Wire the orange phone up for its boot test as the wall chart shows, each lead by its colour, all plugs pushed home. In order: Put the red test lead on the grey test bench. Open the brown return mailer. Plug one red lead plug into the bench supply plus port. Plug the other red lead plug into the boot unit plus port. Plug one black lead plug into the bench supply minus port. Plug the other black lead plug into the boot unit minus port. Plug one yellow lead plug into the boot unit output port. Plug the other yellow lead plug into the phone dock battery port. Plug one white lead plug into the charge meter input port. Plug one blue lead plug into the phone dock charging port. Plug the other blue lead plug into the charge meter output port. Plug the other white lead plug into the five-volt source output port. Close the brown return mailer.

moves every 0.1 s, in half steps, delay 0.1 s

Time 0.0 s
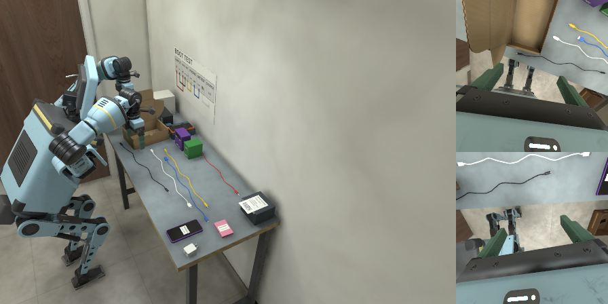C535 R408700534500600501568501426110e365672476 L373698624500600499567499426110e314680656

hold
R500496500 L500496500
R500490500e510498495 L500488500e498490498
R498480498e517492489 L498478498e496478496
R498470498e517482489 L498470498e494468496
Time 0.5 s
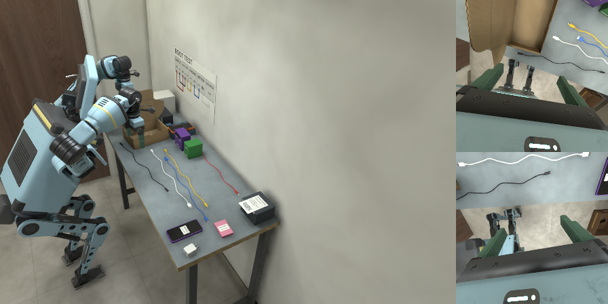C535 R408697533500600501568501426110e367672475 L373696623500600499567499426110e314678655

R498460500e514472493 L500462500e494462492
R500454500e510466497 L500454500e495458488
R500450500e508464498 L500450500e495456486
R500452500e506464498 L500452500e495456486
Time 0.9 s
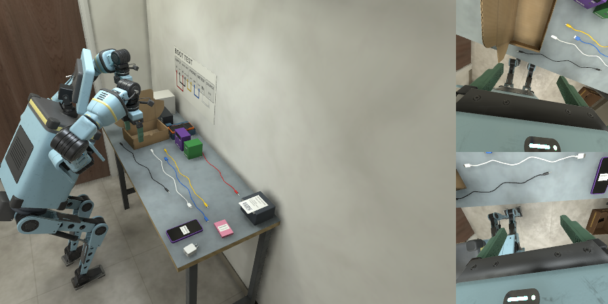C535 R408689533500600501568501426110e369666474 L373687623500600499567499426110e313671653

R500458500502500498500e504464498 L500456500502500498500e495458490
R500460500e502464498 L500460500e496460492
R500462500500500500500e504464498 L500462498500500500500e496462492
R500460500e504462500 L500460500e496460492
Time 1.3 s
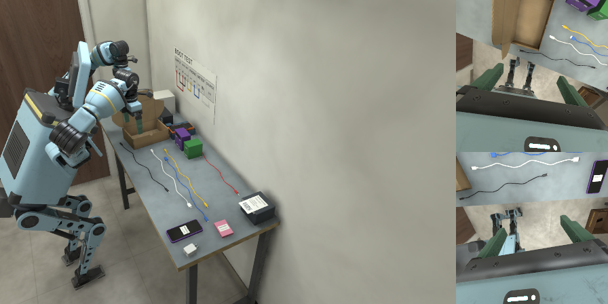C535 R408678533500600501568501426110e370656474 L373676623501600500567499426110e312660650

R500458500e504462500 L500458500e496458492
R500456500e502460500 L498456500e495456490
R500460500e502462498 L498458500e494458492
R500464500e502462496 L500462500e496462494
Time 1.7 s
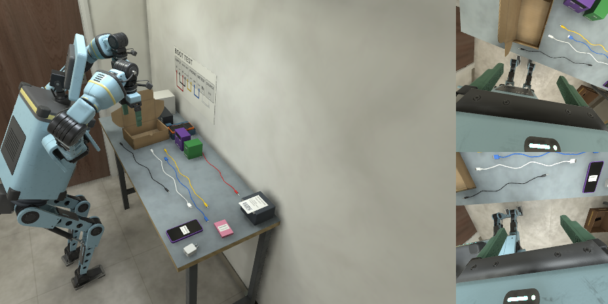C535 R408668533500600501568501426110e371647474 L373667623501600500567499426110e311650648

R500460500e500460496 L500460500e496460492
R500456500e500458498 L500456500e497458490
R498458498e500458496 L500456498e497458490
R498456498e500456496 L500456498e497456490
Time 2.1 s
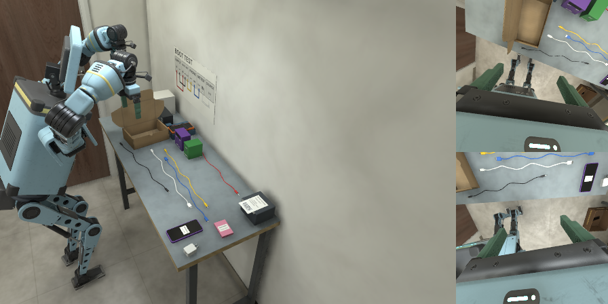C535 R408659533500600501568501426110e371638474 L373657623501600500567499426110e310641646

R500456500e498454496 L500456498502500498500e495456490
R500458500e498454496 L500456500e495456490
R500458500e498454496 L500458500500500500500e495458490
R500460500e500454496 L500462500e495460490
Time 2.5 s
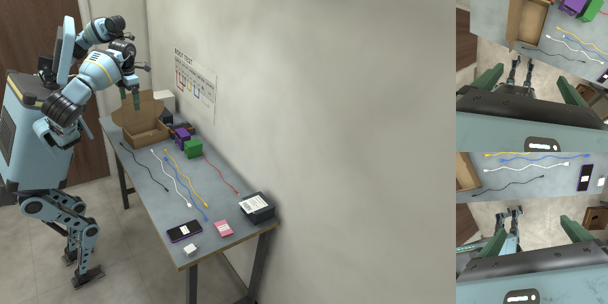C535 R408651533500600501568501426110e371631473 L373649623502600501567499426110e309634644

R502464502e500454496 L500464502e495460490
R502470502e500456494 L502472502e495462490
R504480502e502464494 L504482502498500502500e494470492
R504492504e506480498 L504494504e500486494
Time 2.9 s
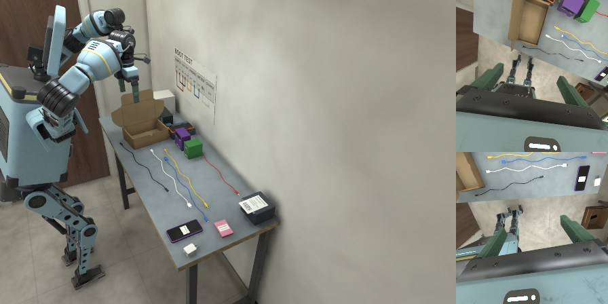C535 R408643533500600501567501426110e371618472 L373641623501600500567499426110e308623641

R504502504500500502500e508496502 L504502504
Re504502502 L502502502
hold
hold
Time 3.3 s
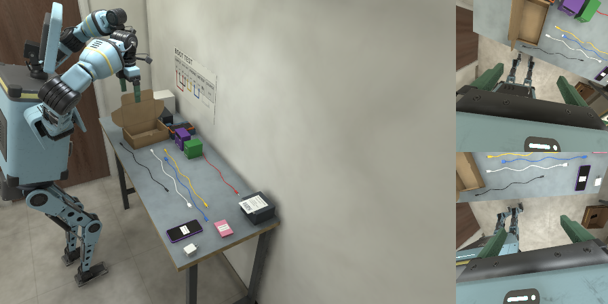C535 R409643534499600501567501426110e372618473 L374642624500600499567499426110e308624641

L498496498
B502499501
B511494505
B524486511
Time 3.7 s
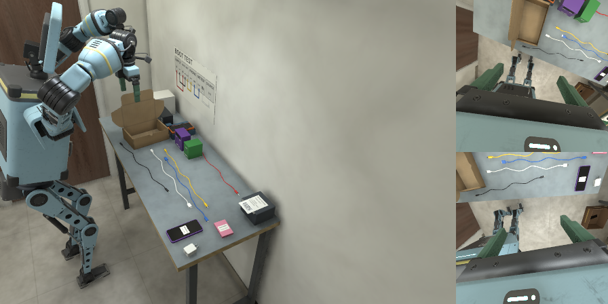C535 R409643534500600501568501427110e375618473 L374641624501600500568499427110e309624642

B536478517
B544474521
B546473522
B543475520
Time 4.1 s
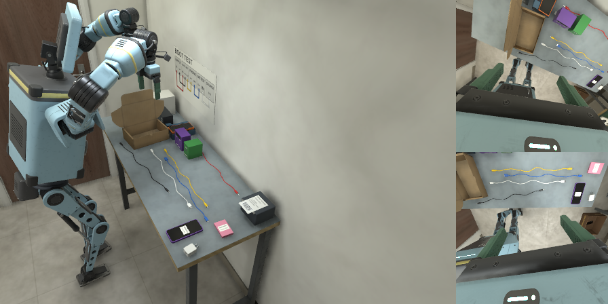C535 R433644547499600501572501431110e400618483 L392642634500600499572499431110e325624647

B536479517
B524486512
B510494506
hold
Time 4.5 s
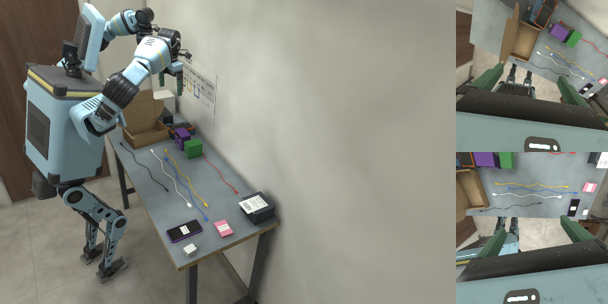C535 R447644556499600501575501434110e416618490 L403642642500600499575499434110e334623651

R488494495500500498500
hold
hold
hold
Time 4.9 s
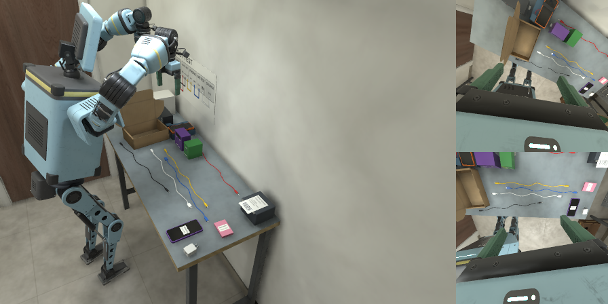C535 R444643555500600501575501434110e415618490 L400642640501600500575499433110e334623651

hold
hold
hold
hold
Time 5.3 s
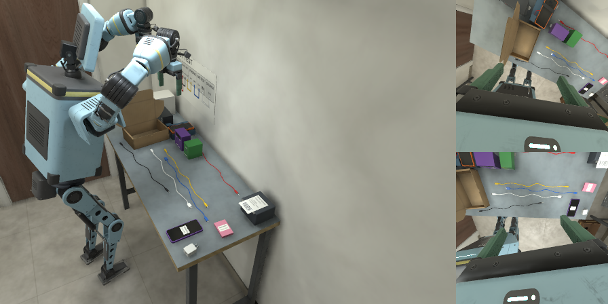C535 R445643555500600501575501434110e415618490 L400642641501600500575499434110e334623651

hold
R504500498
R506500494502504500500
R513502487504510500500
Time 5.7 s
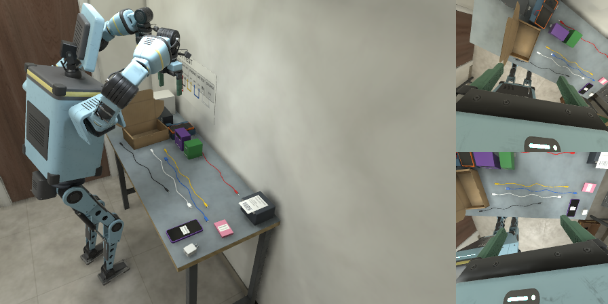C535 R446643554500600501574501433110e415618490 L401642641501600499575499433110e334623651

R523506479506516498500
R534508474506520498500
R542510468508526498500
R546516461510530501500
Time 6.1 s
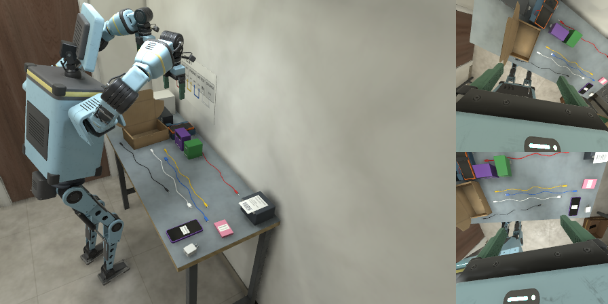C535 R451644550500600505565504424110e416621487 L401642641501600499575499433110e334623651

R553522453510534501500
R557528447510538501500e504534468
R562536444510542503500
R564546442510544505500
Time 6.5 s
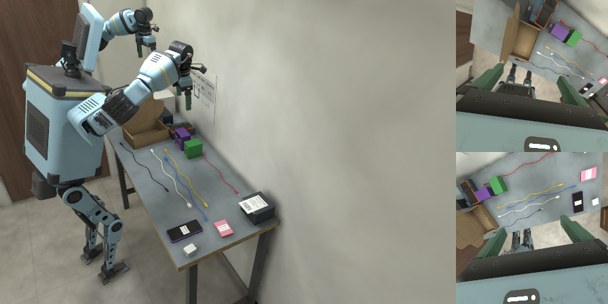C535 R463650539502599513542511410110e418628480 L401642641501600500575499433110e334623651

R566556442510546505500
R568566442510546507500e516560473
R566576444508548508500e521564477
R563586448505548510500e523566483
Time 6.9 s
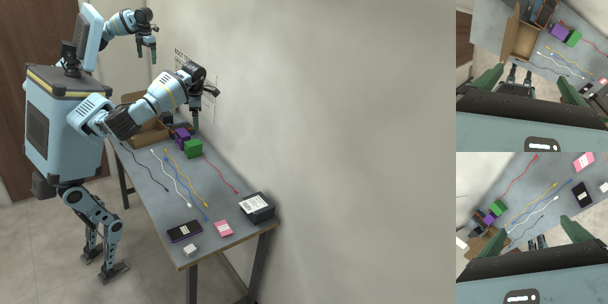C535 R480666525502598521503521402110e422644473 L401642641501600499575499434110e334623651

R563594456503546510500e525566489
R560604464499546512500e528568496
R556606473497544512500e530566502
R549608485495540512500e531562510
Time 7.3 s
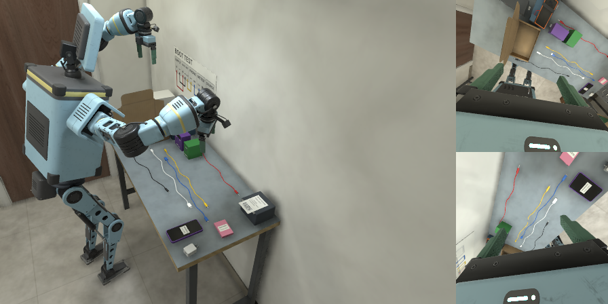C535 R493687518501598522467521408110e428658472 L401641640501600500575499433110e334623651

R544612495491538511500e535562518
R542604503487536509500e535556524
R541600513486532507500e534548530
R537594518484528505500e534542532
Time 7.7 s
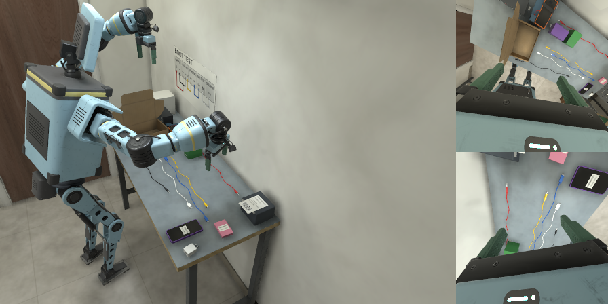C535 R502708518498599515445512418110e434668475 L401642641501600500575499434110e334623651

R535582524484526501500
R532574528482524499500
R532562528480520497500e532526542
R532550530480518493500e529514544
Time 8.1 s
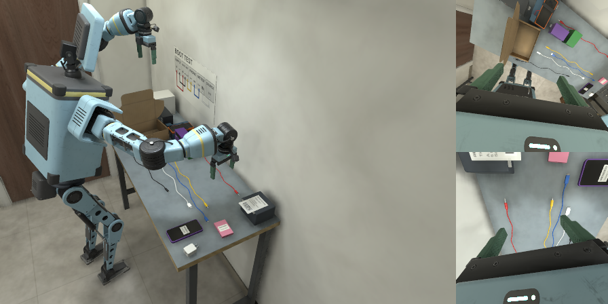C535 R509726523498600503430501429110e441677484 L401642641501600500575499434110e334623651

R536540532479518489500e529510548
R532532532479514489500e527508548
R530522528481512489500e521502543
R528514526485510487500e520500539
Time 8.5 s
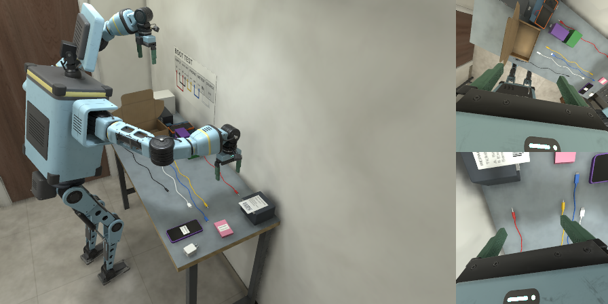C535 R516734530505599488422496438110e448680494 L401642641501600500575499433110e334623651

R527506522485508485500e514498533
R525500518487506487500e510496529
R521498515489506487500e512494527
R519498513491506489500e509496523
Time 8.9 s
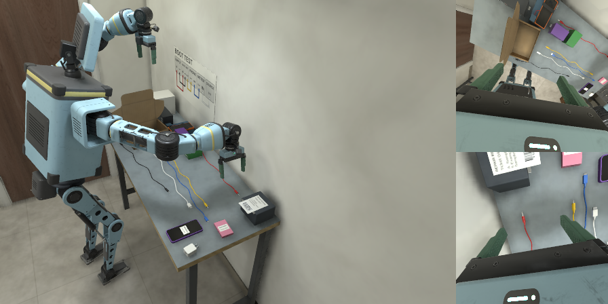C535 R523735535514596476417498444110e452679503 L401642641501600500575499433110e334623651

R515494511492504492500e507496518
R510494507494502494500e503496510
R506498504
hold
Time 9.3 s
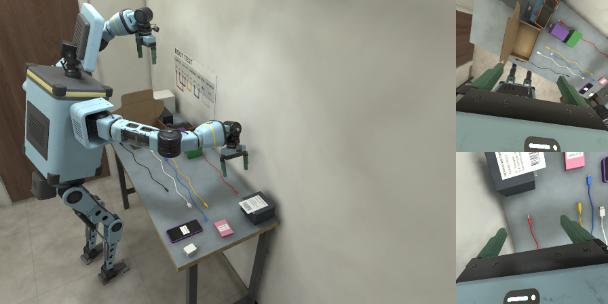C535 R525734537518594471416500446110e453678506 L401642641501600500575499434110e334624651

hold
hold
R508534502500500498460
R516572507500500498460
R517594509498500500460
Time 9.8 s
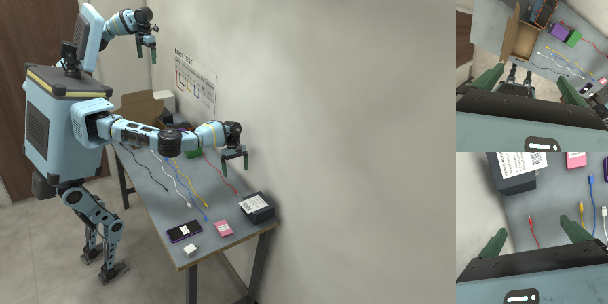C535 R526736537519594472416500446102e453679507 L401641641501600500575499433110e334623651

R517594511500498500460
R511584509500498500460
R506564502500500498464
R502536500
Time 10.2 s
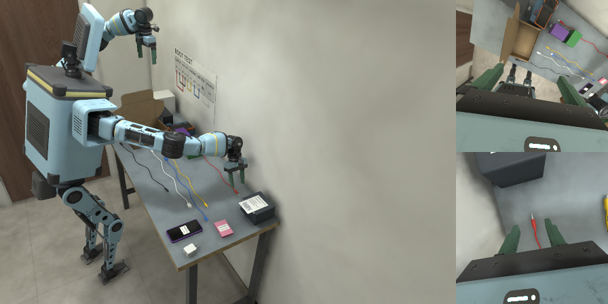C535 R529758539518594471416500445037e455689517 L401642641501600500575499433110e334623651

hold
hold
hold
hold
hold
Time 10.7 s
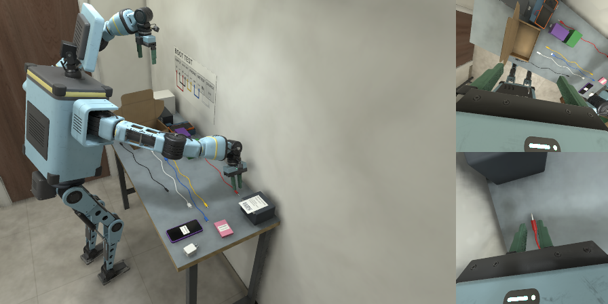C535 R529761539519594471416500446022e455689517 L401642641501600500575499434110e334623651

hold
R498502502
R498506502
R498510500
R498510502
R496510502
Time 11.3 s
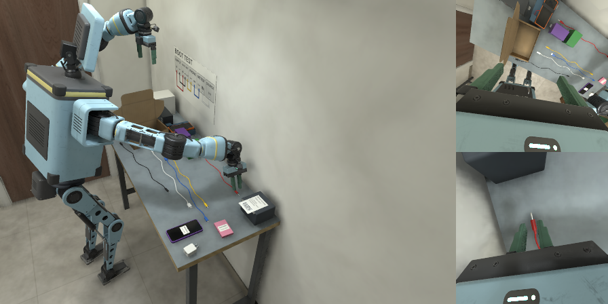C535 R529763539519594471416500446022e455690517 L401642641501600500575499433110e334624651

R498510502500498502500
R498510500
R498510500
R500510498
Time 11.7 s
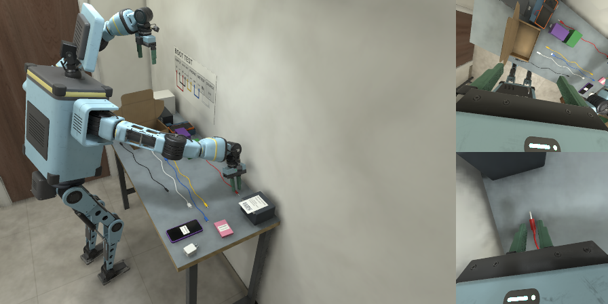C535 R528765540519594471417500445022e454691518 L401642641501600500575499433110e334623651

R500510500
R500510500
R500510500
R500510500
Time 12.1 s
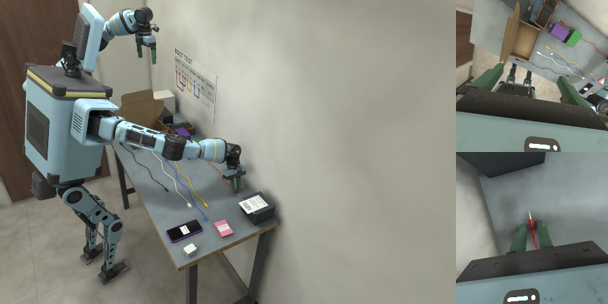C535 R528767539518594471416500445022e454692519 L401642641501600500575499433110e334623651

R500510500
R500500500
hold
hold
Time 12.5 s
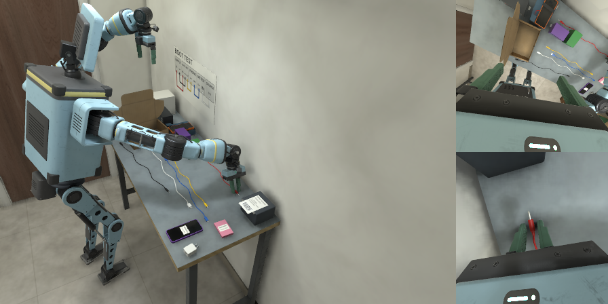C535 R528767539519594471417500445022e454692518 L401642641501600499575499433110e334624651

hold
hold
hold
R500500500500500500478
hold
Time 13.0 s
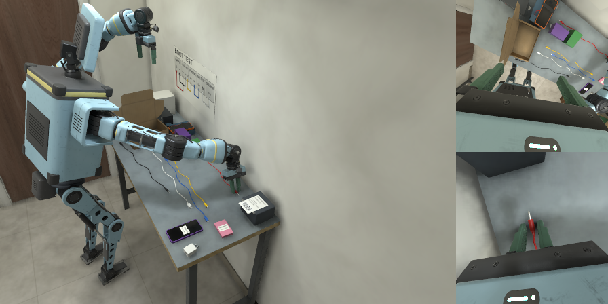C535 R528767539519594471417500445022e454692518 L401642641501600500575499434110e334623651

hold
hold
hold
hold
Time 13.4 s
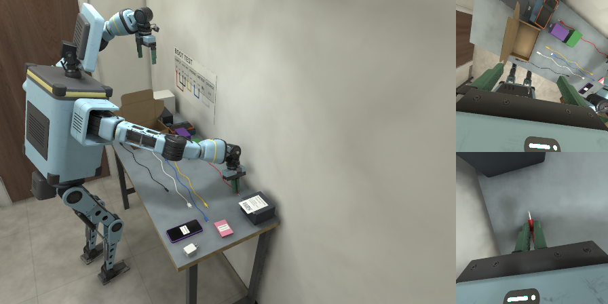C535 R528767539519594471417500445009e454692518 L401642641501600500575499433110e334623651

R500478500
R502456500
R502446498498498498500
R502446500496494498500
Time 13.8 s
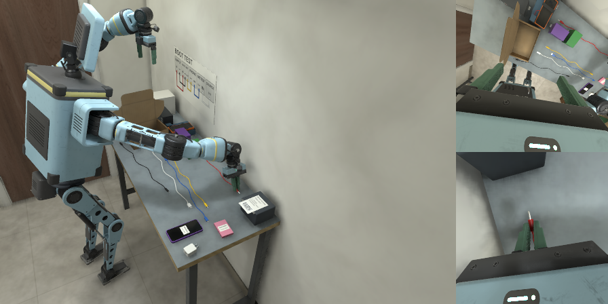C535 R529761539519594471417500445009e454689516 L401642641501600500575499433110e334623651

R504446498494492496500
R506444498494490496500
R506430496492488496500
R506414498492488496500
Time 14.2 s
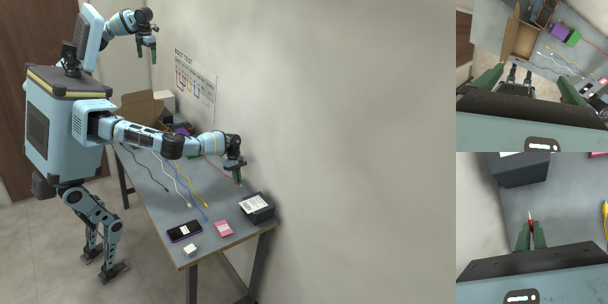C535 R529750539524592469420500440009e454685512 L401642641501600500575499433110e334624651

R506400498492486494500
R508396498491484491500e495464482
R510394497489482491500
R510394499489480489500
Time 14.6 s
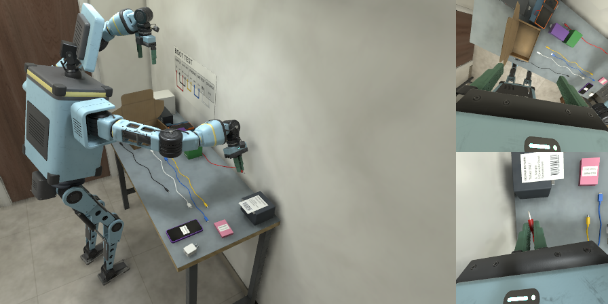C535 R531726538534588466428501430009e453677507 L401641641501600500575499433110e334623651

R512394499489478487500
R512390497489478487500
R508392496489476487500
R506392498489474485500
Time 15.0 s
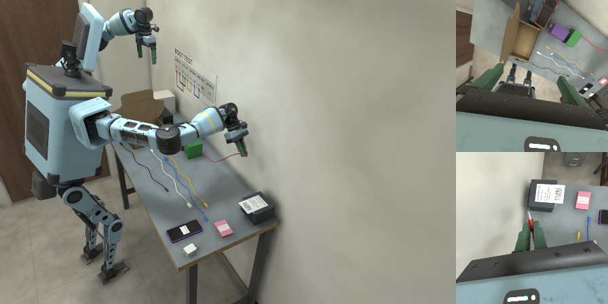C535 R534702538547581466441500419009e452672504 L401642641501600500575499434110e334623651

R502392498491472485500e491476479
R498392498493470486500e489476477
R494392498493470486500e487480475
R492394498493468486500
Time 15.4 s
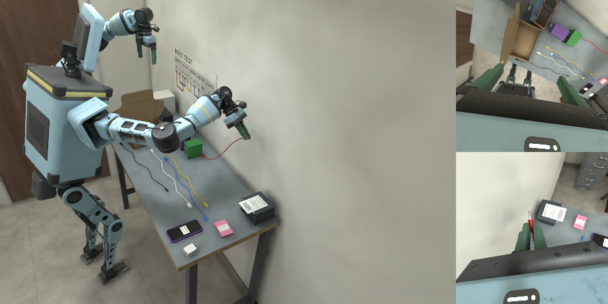C535 R533678537563573473461500408009e449667499 L401642641501600500575499434110e334623651

R486400497495464486500
R478400495497462484500
R470406492499460486500
R461414488501458488500
